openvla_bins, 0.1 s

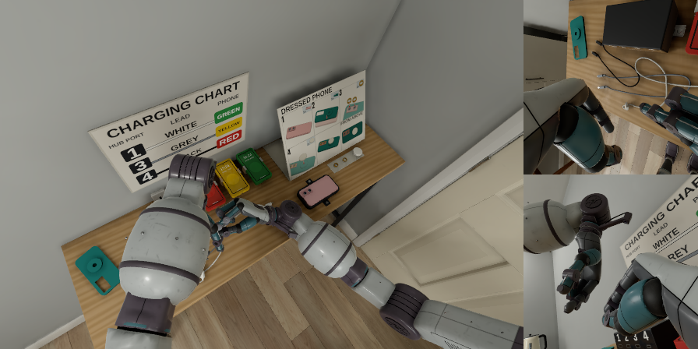R -132 167 819, -83 51 -22, -39 -81 -44, 0, tips 21 49 153, 25 65 155, 9 54 92. L -138 202 740, 50 76 42, 86 -39 -32, 12, tips 21 -35 153, 23 -81 155, 9 -54 92. Base. Camera 926, 9 -50 -86

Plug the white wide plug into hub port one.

128 128 128 128 128 128 0 128 128 128 128 129 129 128 128 128 128 128 128 128 128 128 25 128 128 128 128 128 128 128 128 128 128 128 128
